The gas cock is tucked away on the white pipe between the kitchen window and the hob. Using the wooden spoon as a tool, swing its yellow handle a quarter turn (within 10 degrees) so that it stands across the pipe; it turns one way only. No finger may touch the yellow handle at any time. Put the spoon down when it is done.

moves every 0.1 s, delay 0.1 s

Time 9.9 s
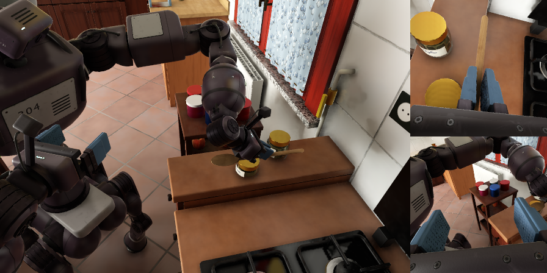C541 R440586350527507596596496473094e372646287 L546641399576563518523500403010e507583469

L513489552499500503500e486485549
L513492553499500503500e484486547
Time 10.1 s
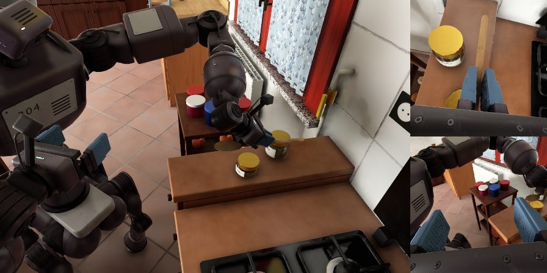C541 R440586350528507596596496473094e372646287 L548639409574565517523500403010e505579480

L512496553500501503500
L514500553500501504500
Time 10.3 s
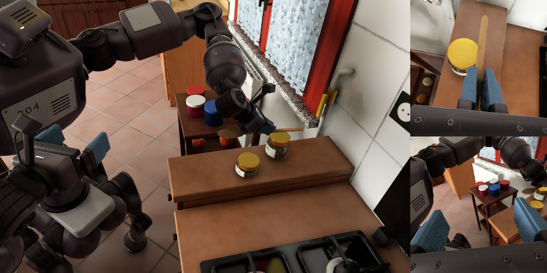C541 R440586350527507596596496473094e372646288 L551637421573566517522500403010e501576490

L515501553499500504500
L515503553499500503500
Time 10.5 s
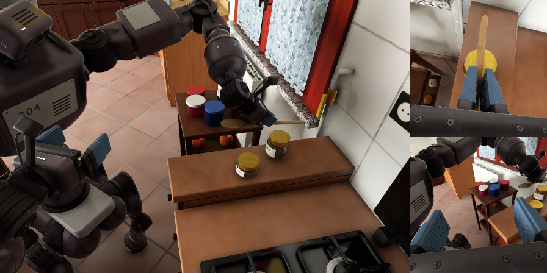C541 R440586350528507596596496473094e372646287 L554637431571568516522500402010e497574499

L517507551499501503500
L520511550499501503500
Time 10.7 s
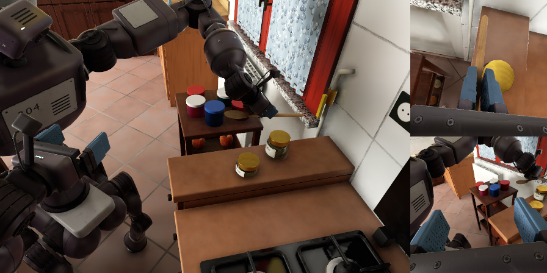C541 R440586350528507596596496473094e372646287 L558639445569570515521500402010e491572510

L522511547499501503500e486494518
L520510537500501503500
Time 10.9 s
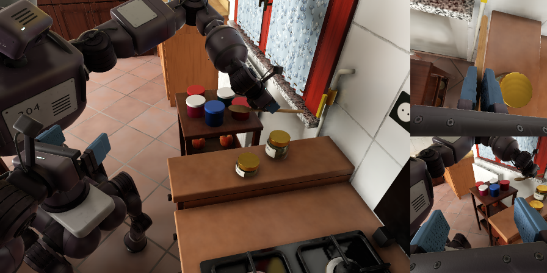C541 R440586350528507596596496473094e372646287 L562641453568572514521500402010e489572512

L517507524
L509506512500500501500
